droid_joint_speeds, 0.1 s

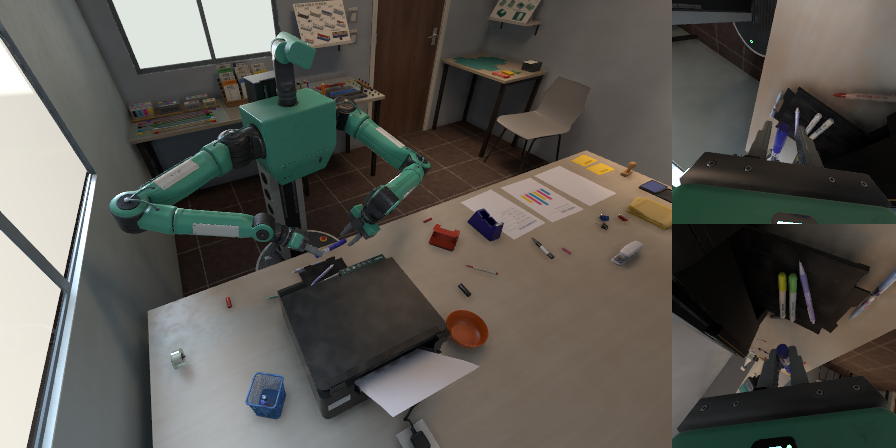R joints 83 73 -102 131 -110 26 -39, 500 -196 153, 44 64 -62, -82 1 -57, 15. L joints 68 16 -68 91 -82 88 -13, 512 -76 160, -37 -42 -83, 91 1 -41, 35. Torso joints 580. Base. Camera 1121 -571 927, -60 44 -67, 61 80 -2

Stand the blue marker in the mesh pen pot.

[0.41, 0.45, 0.15, 0.12, 0.93, 0.65, -1.08, 1.00, 0.17, 0.18, -0.07, 0.46, -0.19, 0.17, -0.37, 0.75, 0.000, 0.000, 0.000, 0.00]
